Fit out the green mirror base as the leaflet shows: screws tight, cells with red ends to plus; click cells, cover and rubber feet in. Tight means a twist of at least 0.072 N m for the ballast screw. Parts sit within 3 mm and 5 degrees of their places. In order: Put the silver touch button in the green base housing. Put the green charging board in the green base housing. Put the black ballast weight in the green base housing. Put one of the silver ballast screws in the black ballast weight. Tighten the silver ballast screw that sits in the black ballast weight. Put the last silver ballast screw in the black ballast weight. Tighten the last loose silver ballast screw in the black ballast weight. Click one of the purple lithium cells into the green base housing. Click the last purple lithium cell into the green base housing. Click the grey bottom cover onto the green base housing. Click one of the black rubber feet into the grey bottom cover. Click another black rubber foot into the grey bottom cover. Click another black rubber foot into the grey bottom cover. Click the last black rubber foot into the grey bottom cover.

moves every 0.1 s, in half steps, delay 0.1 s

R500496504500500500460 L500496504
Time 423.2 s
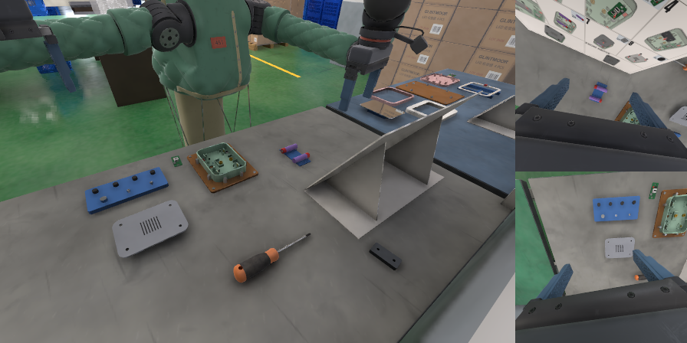C540 R409541338500600500573500568110e316540404 L562560389500600500427500431110e603556498

R500502506500500500460 L499498509
R497514510500500500460 L499502520e508494510
R495534515500498500460 L499508541e524484527
R491554521500496500460 L498512564e542470550
R487578527500496500468 L497518588e558448574
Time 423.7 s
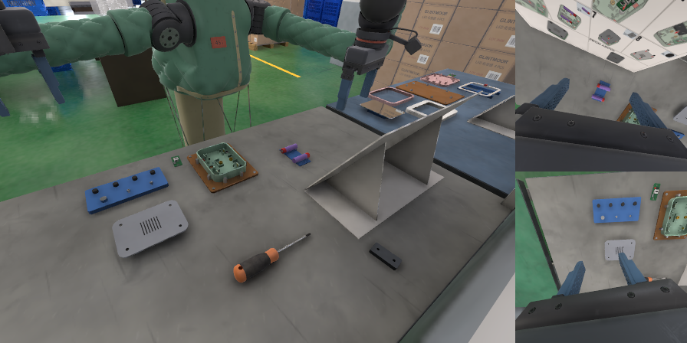C540 R409545339500600500573500569062e315543405 L562562393500600500427500431110e607554502

R487594533500496500500 L494524604e562430589
R486602536500496500500 L494526613e562412600
R484606536500496500500 L495528616e550422596
R484612535500496500500e483572539 L496530618e539472592
R486606534500494500500e478556548 L495526616e534508585
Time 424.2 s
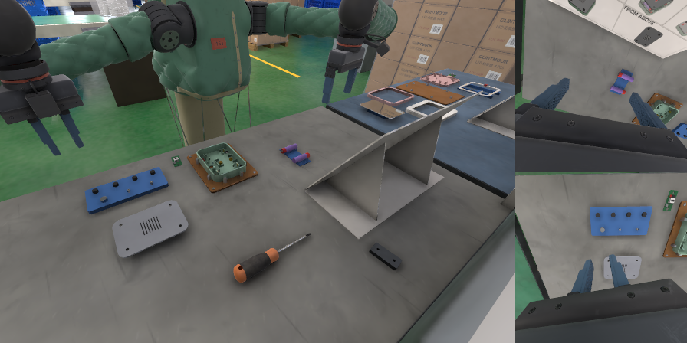C540 R405574348500600500570500572030e310564414 L561570423501600500427501432110e623536527

R487602533e482546546 L495528616e529522583
R490602528500496500500e486546540 L496534618e525528585
R492590518e484516530 L494530619e524524585
R496578510e481484518 L493530617e521522589
R498558505e488480507 L495526605
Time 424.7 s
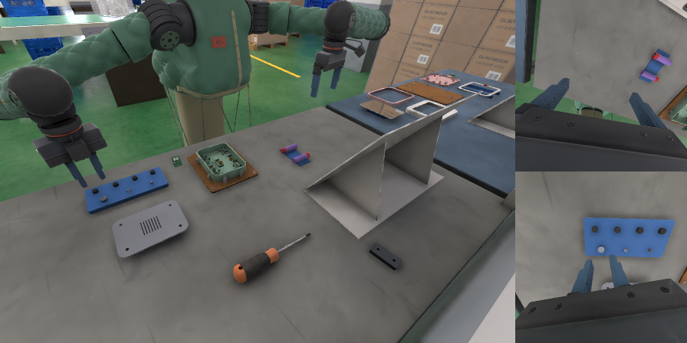C540 R402601354500600500567500574030e305577427 L560578454500600500427500431110e632539553

R501536502 L495522590
R500518500 L497516568
L498510544
R499498503 L500506526
hold
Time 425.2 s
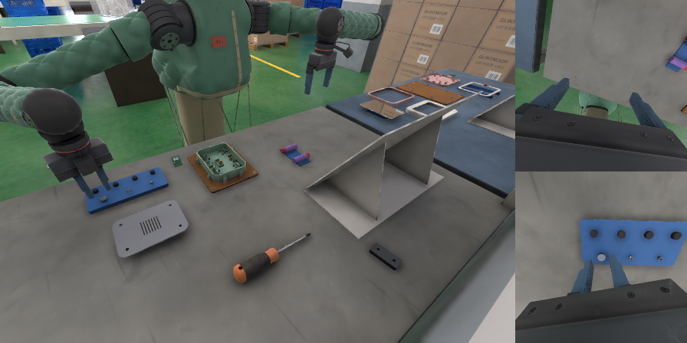C540 R402609354500600500567500574030e303576429 L559583472500600500427500432110e635542571

L500498504
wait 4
R500494504 L500496504
R500492504
L500496504
hold
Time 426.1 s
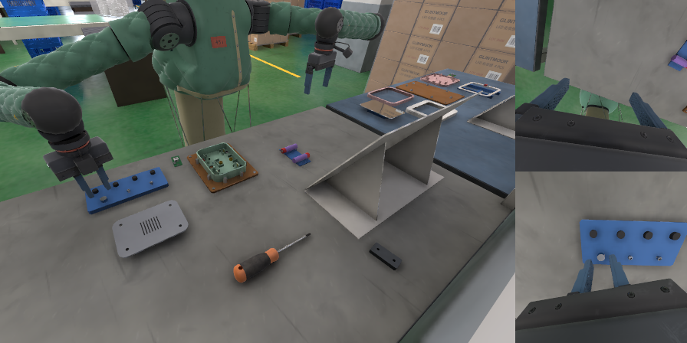C540 R402608355500600500567500574030e303576429 L559583472500600500427500431110e635542572

hold
R501504502
R503512501
R503518501
R502520499
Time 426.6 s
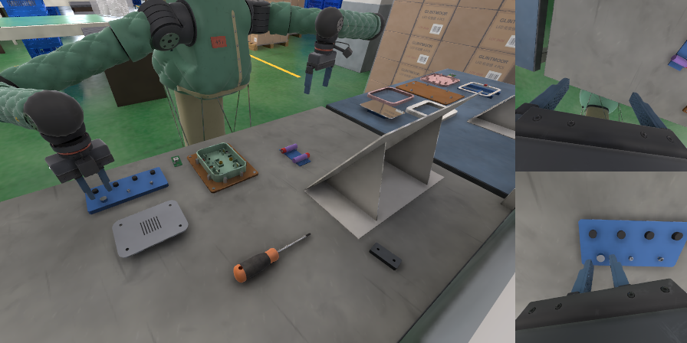C540 R402610354500600500567500574030e303576429 L559583473500600500427500431110e635542572

R500516500
R499510503
R499504503
hold
hold
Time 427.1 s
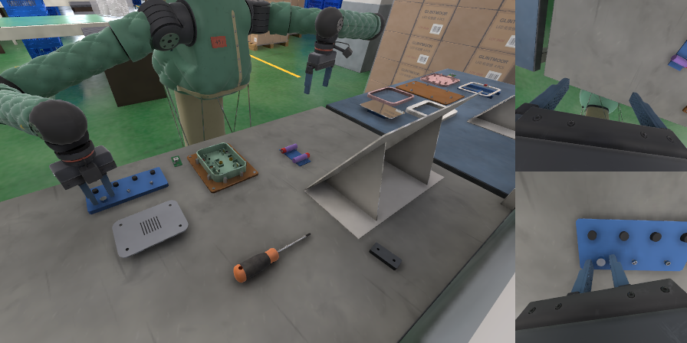C540 R402614354500600500567500574030e303577430 L559583473500600500427500431110e635542572

R501496504500498500470
hold
hold
hold
hold
hold
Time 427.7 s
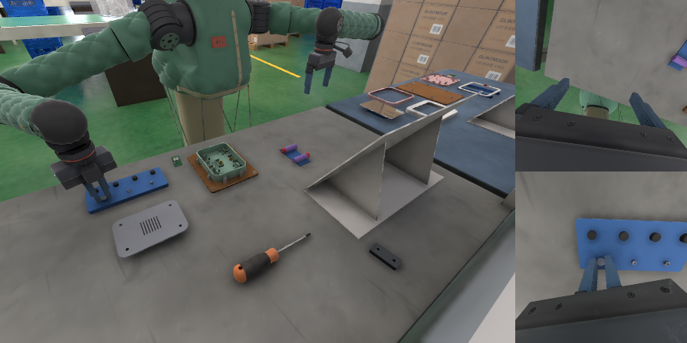C540 R402614354500600500567500575014e303577429 L559583473500600500427500431110e635542572

hold
hold
R499488503 L506492493498504501500
R499476503 L512484482497510499500
R501460502 L523470465497522499500
R503446503 L530456447497532497500
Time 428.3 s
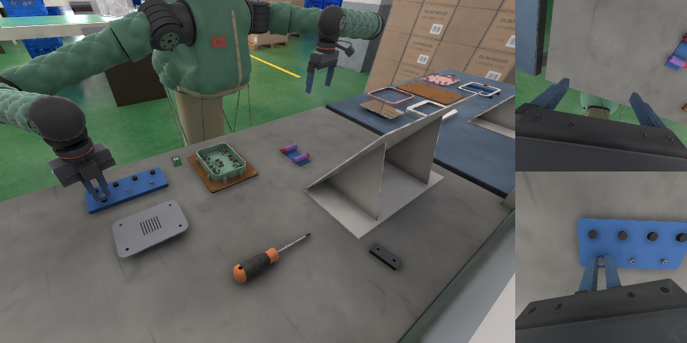C540 R402611354500600500567500575014e303577429 L560581470500600499423500436110e635542571

R520438513498488501500e507472474 L539446430497538497500
R542438528500474500500e509458464 L546436417495546498500
R569460543500460500500e515446453 L547434414495548498500
R592482558500448500500e524432441 L549432413492548497500
R601496563500440500500e531418433 L550434411492550497500e487472441
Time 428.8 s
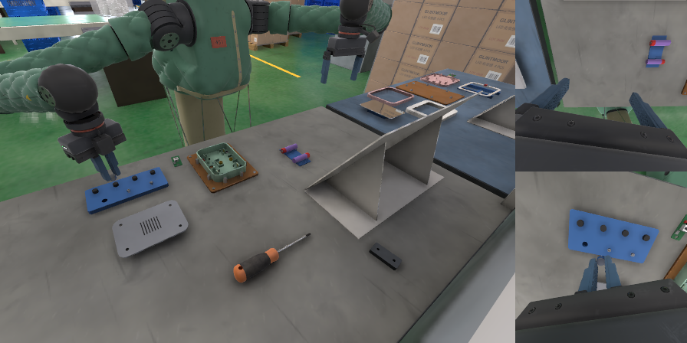C540 R414599361500600499548501588014e305570423 L572566448501600496404500470110e633536560

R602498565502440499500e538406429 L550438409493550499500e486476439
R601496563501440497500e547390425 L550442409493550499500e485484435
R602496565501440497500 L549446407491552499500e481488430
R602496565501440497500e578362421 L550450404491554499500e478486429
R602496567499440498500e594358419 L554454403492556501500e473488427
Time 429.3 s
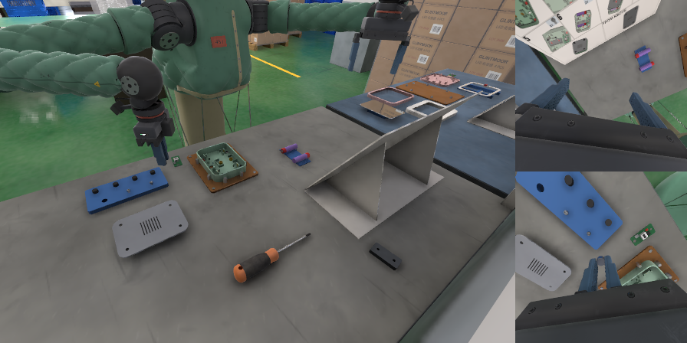C540 R441599377499600500494500600014e316544405 L585551423498599490402499518110e630530545

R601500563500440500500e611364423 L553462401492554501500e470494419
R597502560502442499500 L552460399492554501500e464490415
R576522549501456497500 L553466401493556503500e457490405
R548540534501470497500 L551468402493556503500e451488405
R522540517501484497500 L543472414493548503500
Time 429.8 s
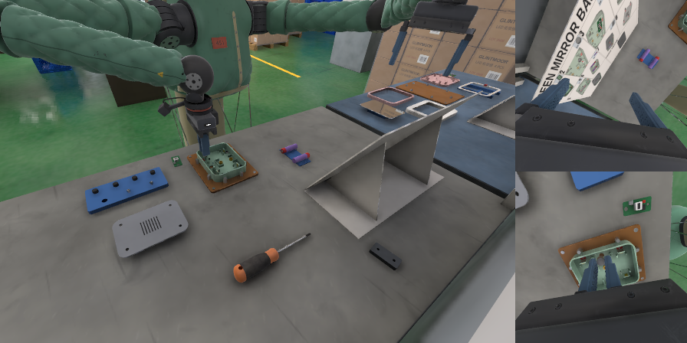C540 R464603391499600500449500586014e341513387 L600541395488599488424499565110e621526524

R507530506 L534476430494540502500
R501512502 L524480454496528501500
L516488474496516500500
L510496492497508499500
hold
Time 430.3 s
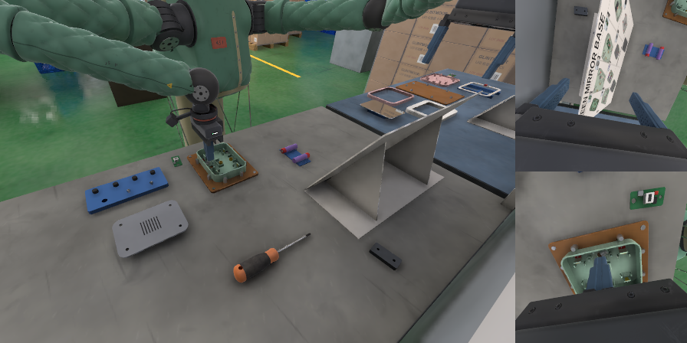C540 R466609392500600500445500584000e347511384 L607537381482598489445500583110e612522509

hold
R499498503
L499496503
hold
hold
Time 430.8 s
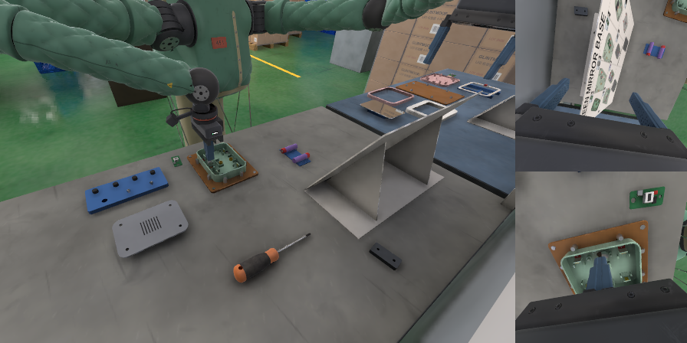C540 R466609392500600500445500584000e347511384 L607537380483598489445500584110e611522508

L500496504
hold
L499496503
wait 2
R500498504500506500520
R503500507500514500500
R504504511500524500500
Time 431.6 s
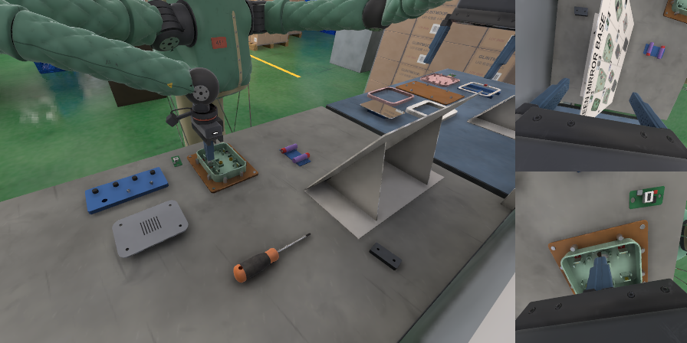C540 R466609392500600500447500585000e347511384 L607537380483598489445500584110e611522508

R505508513500530500500
R502506510500526500500
R501504508500518500500
R500500506500510500500
hold
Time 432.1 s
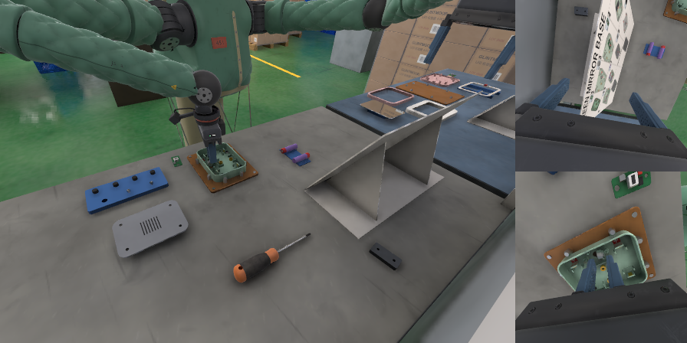C540 R467611394500600500466500594020e350510383 L607537380483598489445500584110e611522508

hold
R499500503
R499502503498498501500
R499504503
R501506502500496500500
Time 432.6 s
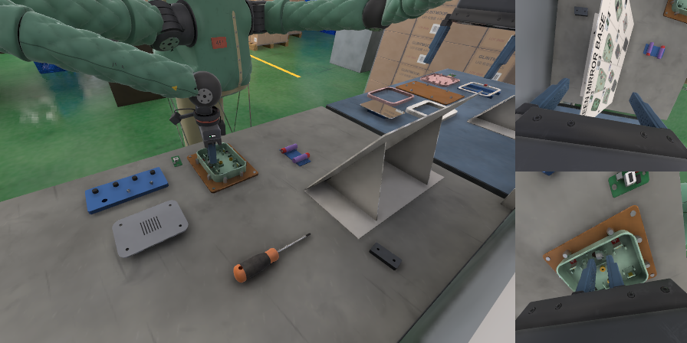C540 R467611394500600500467500594020e350510383 L607537380483598489445500584110e611522508

R501506502
R499504503500498500500
hold
hold
hold
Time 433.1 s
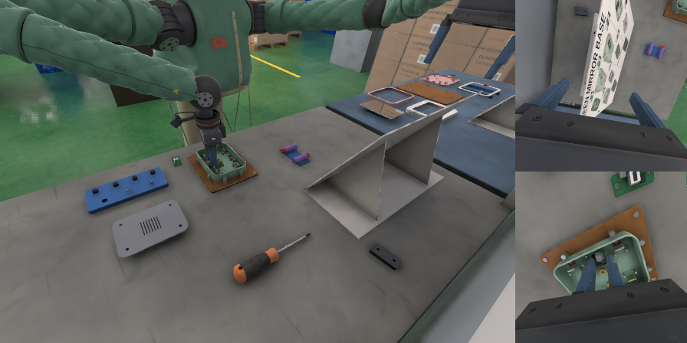C540 R467613394500600500465500594020e351510382 L607537380483598489445500584110e611522508

R501496502500500500497
hold
R499496503500500500497
R499496503
R499496503498500501497
hold
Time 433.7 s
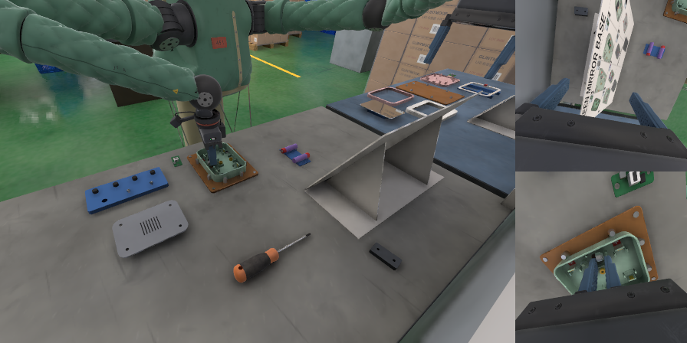C540 R467613394500600500465500594014e351510382 L607537380483598489445500584110e611522508

R501498502500500500497
hold
hold
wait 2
R499490503e505504496 L500496504500500500460
R499482503 L498496505500500500460
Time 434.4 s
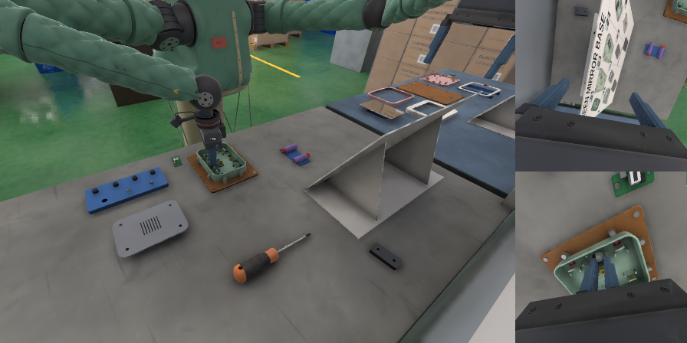C540 R467613394500600500465500594012e351510382 L607537380483598489445500584110e611522508

R499472503 L491500510497502499460
R501462504499498498500 L483506516494504500460
R505450507497492499500 L468516528490508502460
R512446508495484498500 L451524539486510502474e528540536
R525462514489470494500 L431532549482514503500e534548551
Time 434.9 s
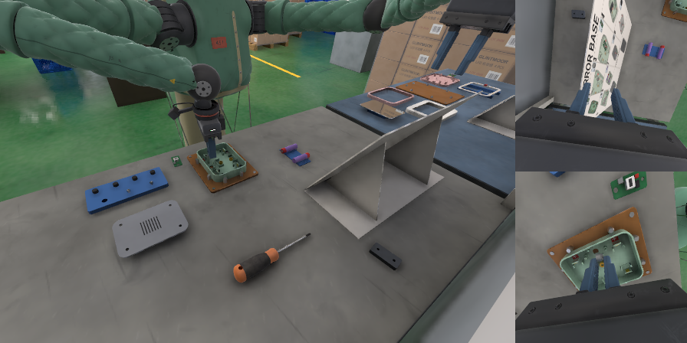C540 R468605394501600499463501593012e348509384 L603539383482597485448503585030e615525512

R536482520484454492500e533482487 L416540560478518505500e535564561
R542496524480446489500 L406546566474520506500
R545500525481444486500 L405548564475520508500
R546500524484442483500 L403544565476518510500e521574558
R547500526486442482500e519506488 L402544567477518512500e517570558
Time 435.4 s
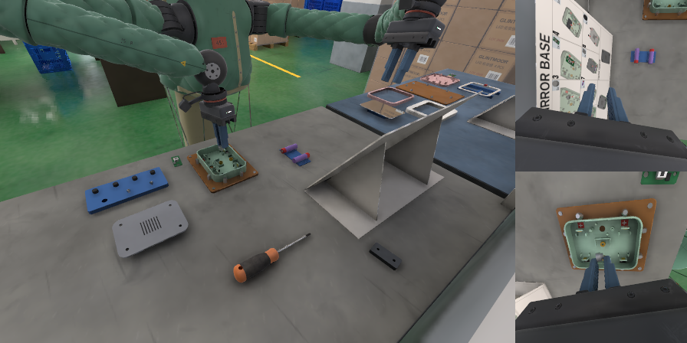C540 R477601399512598488430517569012e353505382 L581550398476592469461520590023e625541531

R548498528487442479500e511512491 L403544569478518511500
R546500529491442478500e509514494 L402546567479518513500
R549496530493442477500e517488495 L406542566480516515500
R548496533495444478500e524478495 L407546563482516514500
R548496533497444477500e519486493 L411548557484514513500
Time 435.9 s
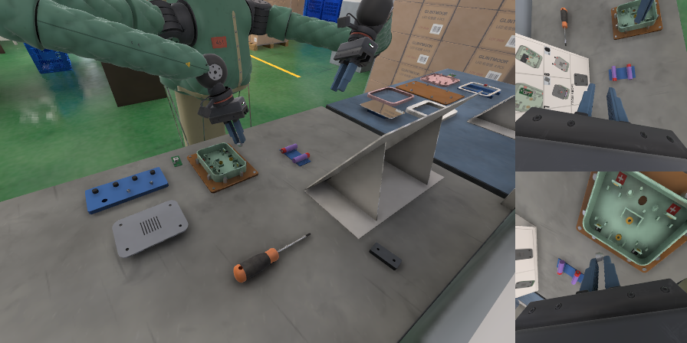C540 R490602406537593491410538521012e356505381 L555563415461581457472535590023e629559547

R544498534501442476500 L415552545486512512500
R544498534504442477500 L424554531490508508500
R544498534506444476500e540486486 L430554519494506507500
R539496534508448477500e546488486 L444548510496504506500
R534496531508452482500e536520481 L457544505497502503500
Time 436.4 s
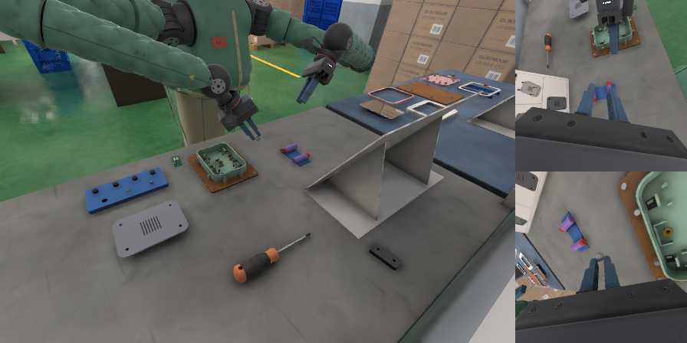C540 R502602414554583517421556475012e362502379 L533578426450572452477543588023e627575553

R532496530508456484500e530544477 L460544503
R526496528509460485500e530546477 L461542499
R520494524508466488500e531532481 L461544494
R514496518508476493500e531524485 L461548494
R507496512505488496500e522518491 L470538495498500501500
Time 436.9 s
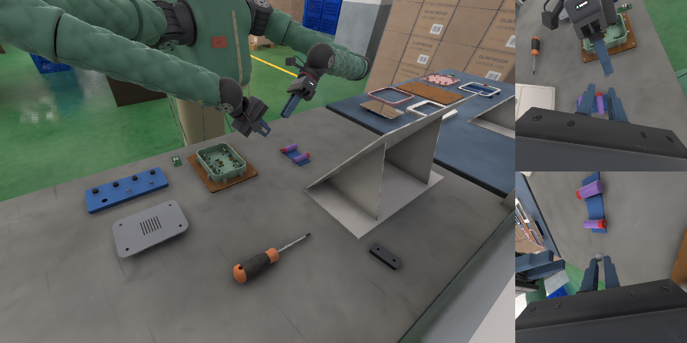C540 R510601421553573544445569453012e369508375 L522590425449571452478543587023e623583549

L475526497
L485514500
hold
hold
R501498502
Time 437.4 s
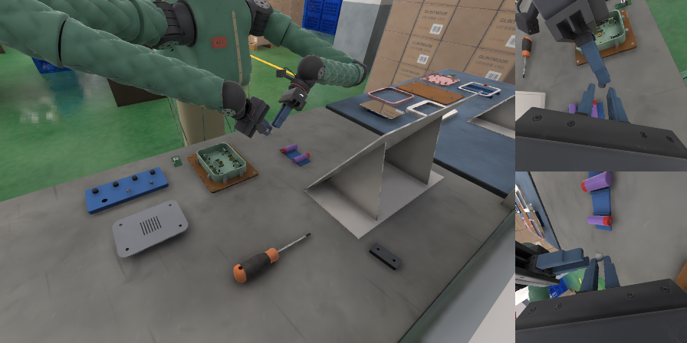C540 R511601422552571548448571452012e370509374 L517597424448571451478544587023e620588547

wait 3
R499498503 L501498502
hold
hold
R501498504
hold
L499498503
L496502501
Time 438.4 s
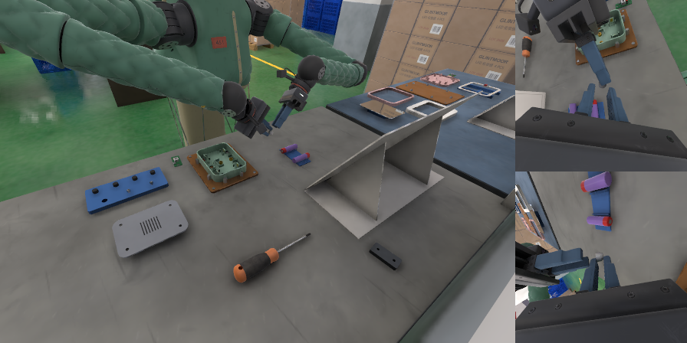C540 R511601422552571548448571452012e371509374 L517597424449571451478544587023e620588547

L493506499
L492508497
L492508497
L492508497
L492506497
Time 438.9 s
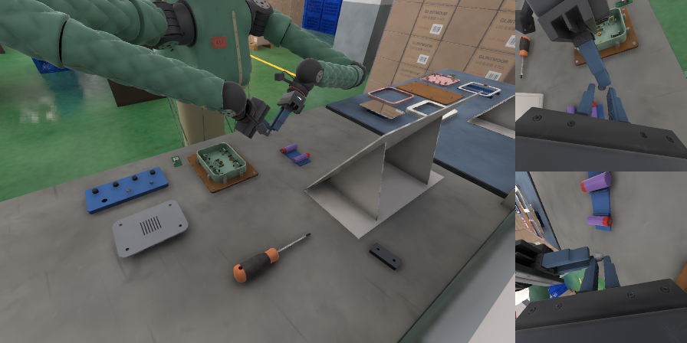C540 R511601422552571548448571452012e370509374 L515600422448571451478544587023e619589546

L493506499
L495504498
hold
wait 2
L500498504500500500497
hold
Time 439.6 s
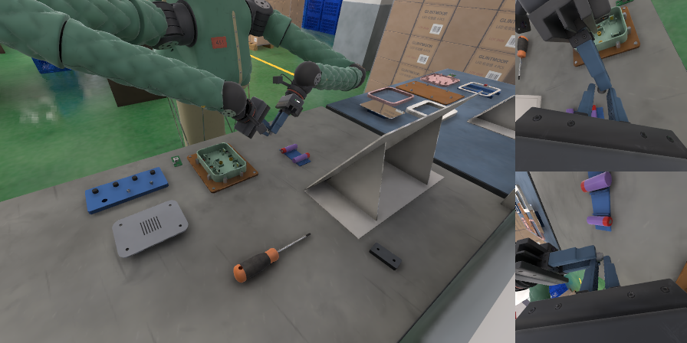C540 R511601422552571548448571452012e371509374 L514601421449571451478544587023e618591544

hold
L500496504500500500497
hold
L501496502500500500497
hold
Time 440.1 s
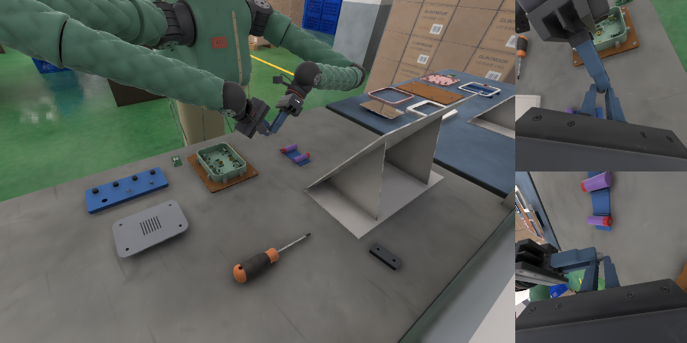C540 R511601422552571548448571452012e371509374 L514601422449571452478543587017e618591544

L499498503500500500497
hold
L499498503500500500497
hold
hold
R499496503500498500516
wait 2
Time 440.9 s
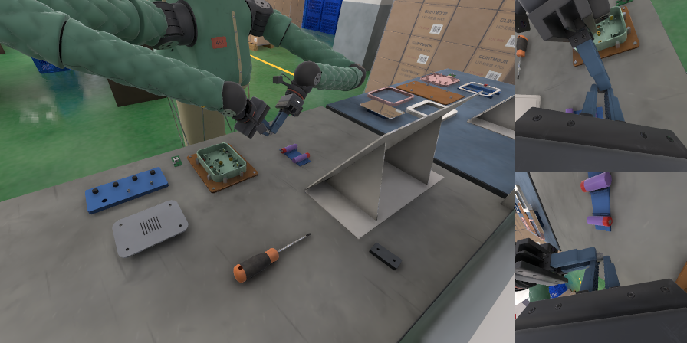C540 R511601422552571548448571452012e370509374 L514601421448571452477543587014e618590544

L501498504500500500497
hold
hold
hold
L499496503
hold
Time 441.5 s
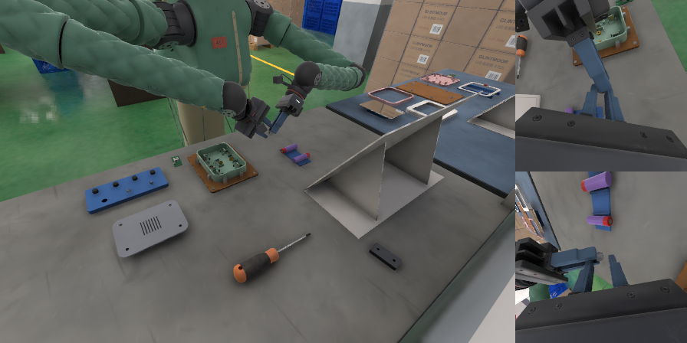C540 R511601422551571549449571451028e370509374 L514601422448571452477543587014e618591544

hold
hold
R493492503e504496500
R483486505e493488505
R473478502498502501500e478482511
R464474495497504503500e470484516
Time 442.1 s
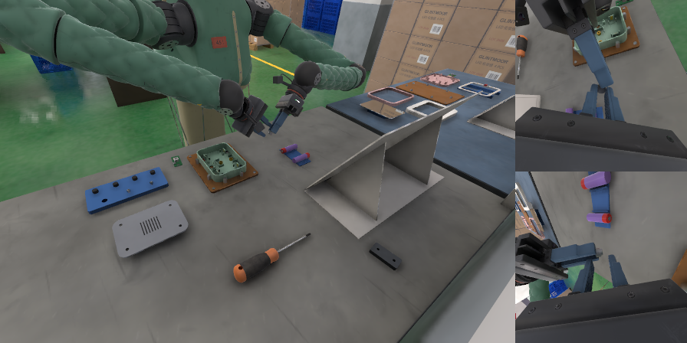C540 R509600422551571549449571452028e369507375 L514601422448571452477543587014e618590544

R452470478491508510500
R445468460487512516500 L498498501
R440466449484518519500 L492496497501498497500
R438470447484522519500 L486496493502498495500
R433474447485528521500e450470537 L477496486506496489500
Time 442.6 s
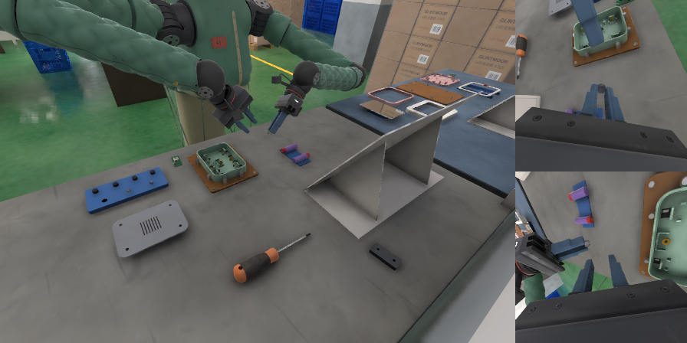C540 R495592413548580536436560452028e354500383 L513601421450572452477543587014e618590543

R431480452487534520500e450476537 L465496477509492485500
R431482457489538520500e446488537 L460494475511490485500
R435490466494538517500e451498533 L462496476512490487500
R439492471495540515500 L466494479510490487500
R438494475495540515500 L467496481511490489500
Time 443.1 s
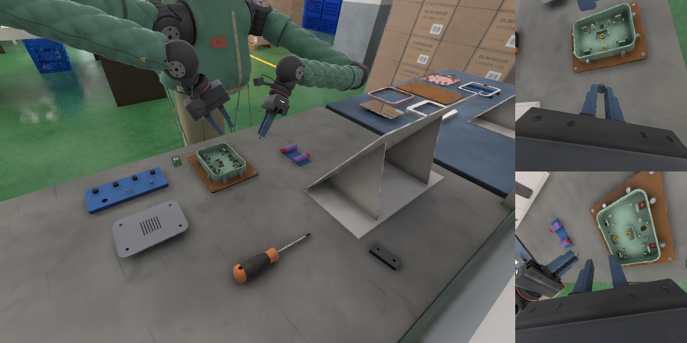C540 R477589401542590514415544472028e336498395 L504601414462581456475537589014e613585526

R437494478495542515500e463496530 L466494479513490488500
R437496478497542514500e482452535 L463494478513490488500
R435496479499542513500e499410541 L464494480513490488500
R428494475500546517500e501408545 L461496479514490488500
R410492469502558521500e498412553 L451492470520486485500
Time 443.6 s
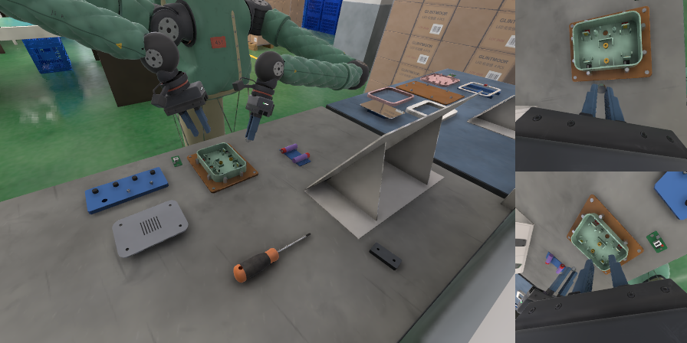C540 R460588395532595498406533507028e327490406 L494601408475590463470529591014e605578508

R399494468504566520500e489436554 L441494466524482484500
R391494466506570521500e486446551 L436490463526480485500
R392494468510570520500e499444546 L436490465527480487500
R395494469514570518500e506444541 L439490466525478488500
R403492472515566516500e508454536 L440496468525478488500
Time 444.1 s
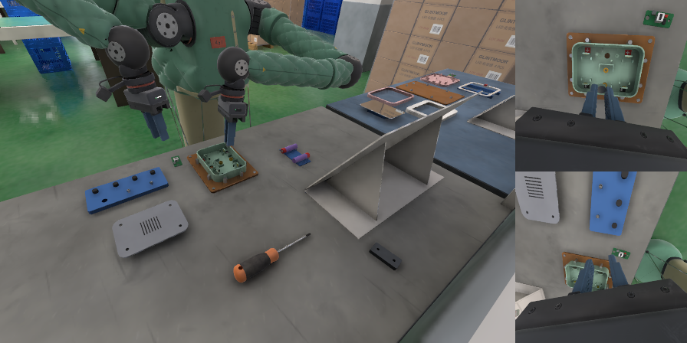C540 R436588386513599491420516558028e324470423 L480599399491598480460515590014e586568483

R416494480514556514500 L445506470524480490500
R436494485510542509500 L456520477519484494500
R459494490507528506500 L473534487512490497500
R478494498504516505500 L490540496
L498534501500498500500
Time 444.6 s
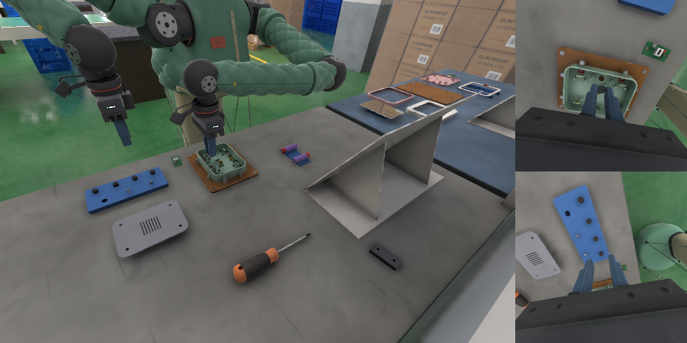C540 R415587380501600499456501590028e324460432 L467605392500600500446500584014e567566469

R499496503 L501520502
hold
hold
hold
hold
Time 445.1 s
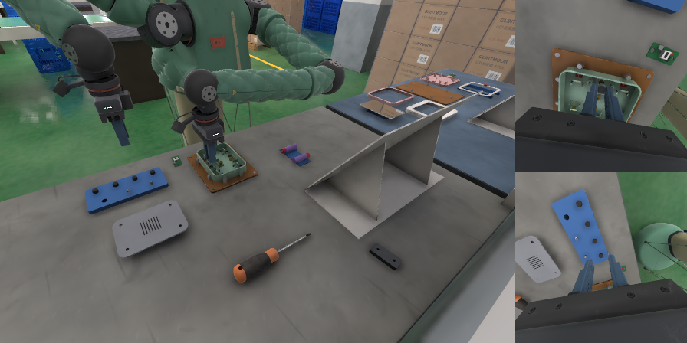C540 R414587380500600500457500590028e324459433 L467609391500600499445501584014e566569469

hold
hold
R501496504
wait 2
R501496502
hold
L500498504
L500502504
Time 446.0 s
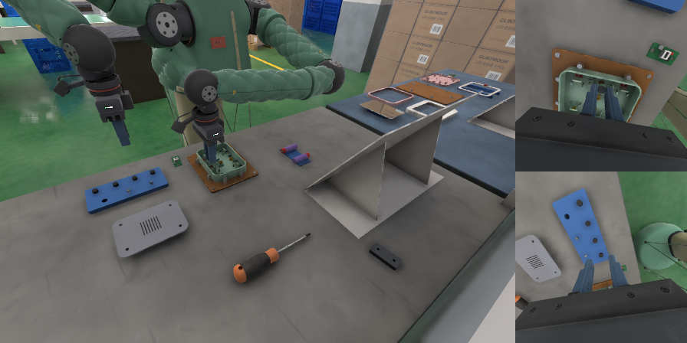C540 R415586380500600500457500590028e324459433 L467609392500600499445501584014e566569469

L501508504
L501512502
L501514502
L501512502
L501508502
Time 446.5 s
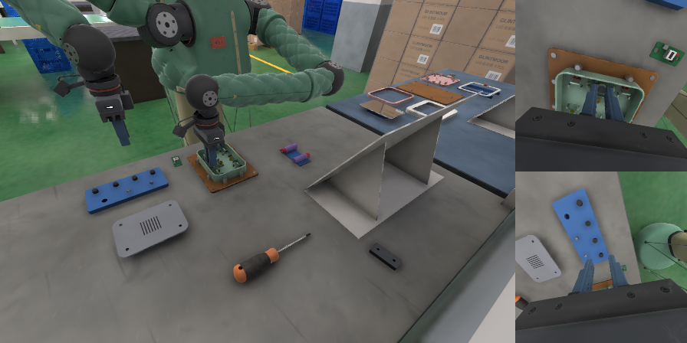C540 R415587380500600500457500590028e324459433 L467613392500600500445500584014e566570469

hold
hold
L499500503500500500503
hold
hold
L500498504
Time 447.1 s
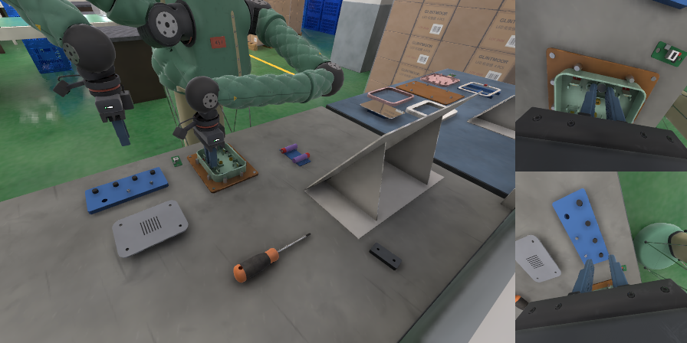C540 R415587380500600500457500590028e324459433 L467613392500600500445500584017e566571469

hold
hold
hold
L501492502
L501484502
L499474503
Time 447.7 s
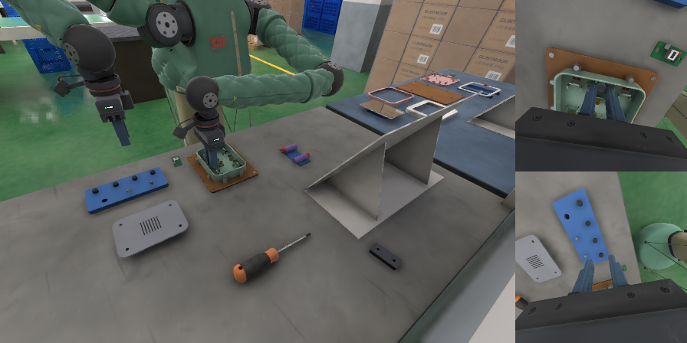C540 R415587380500600500457500590028e324459433 L467613392500600500445500584017e566571470

L499468503
L499472503e494482491
L500478504
L501486504
hold
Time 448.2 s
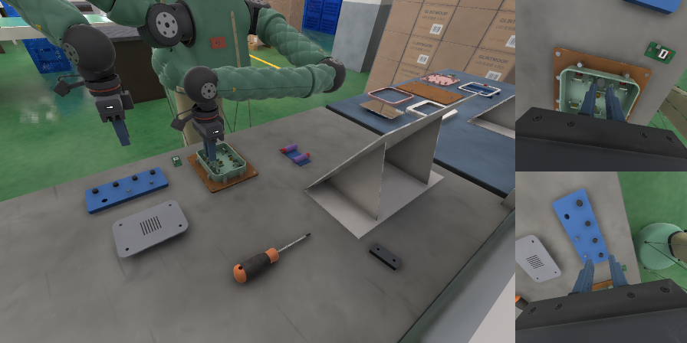C540 R415587380500600500457500590028e324459433 L467607392500600500445500584017e566567469

hold
hold
L499488503
L504478505
L522472513
L546474523
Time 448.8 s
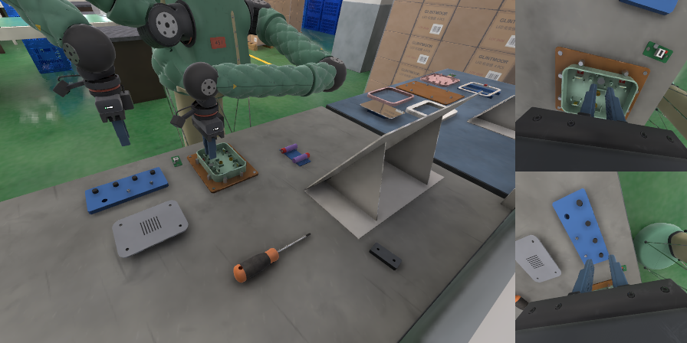C540 R415587380500600500457500590028e324459433 L467605392500600500445500584017e567566469

L571484532
L588494538
L597498543
L598498545
R499498503 L597496543
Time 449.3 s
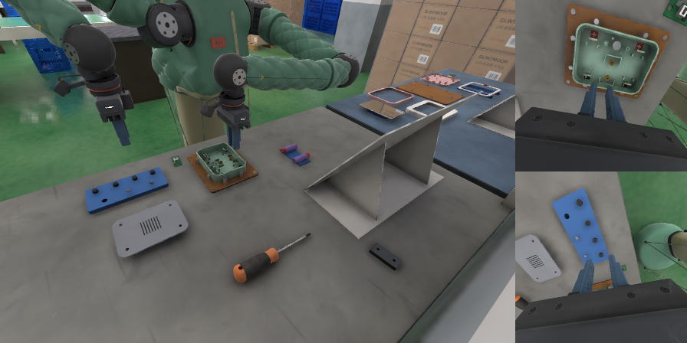C540 R415586380500600500457500590028e324459433 L487602400500600499445501584017e583566480

L600496544
L598498545e563496565
L600498546
L597498543
L592502541
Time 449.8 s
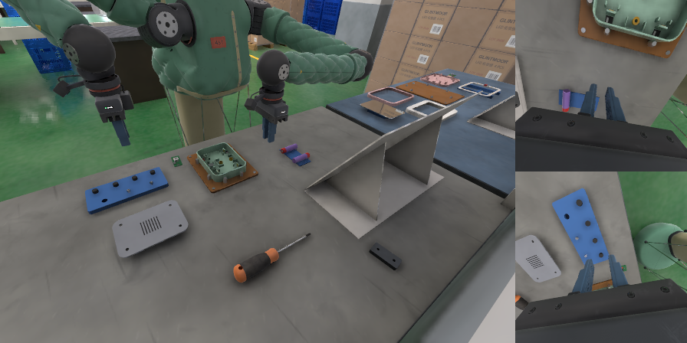C540 R415587380500600500457500590028e324459433 L513602411500600499445501584017e603565499

L571514532
L548528522
L524530512
L509522505
hold
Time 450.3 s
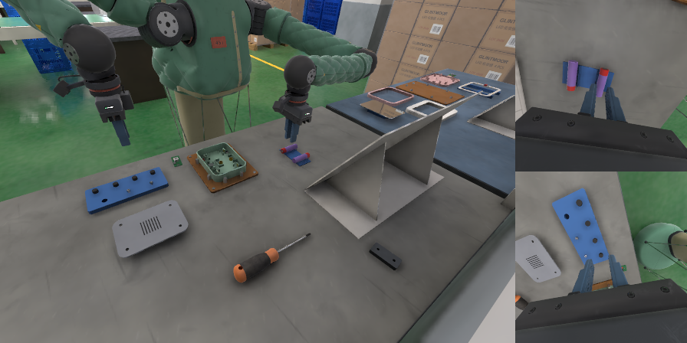C540 R415587380500600500457500590028e324459433 L530607418500600500445500584017e612568513

L499502503
hold
hold
R509492501
R520488496
R537484490
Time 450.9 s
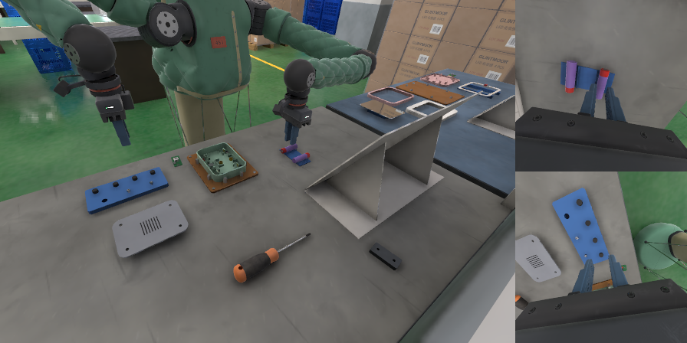C540 R415586380500600500457500590028e324459432 L530609418500600500445500584017e612569514

R553478483e527518448
R573470477e537518438
R583466475e546520432
R575468478e544516439
R563472481e544510450
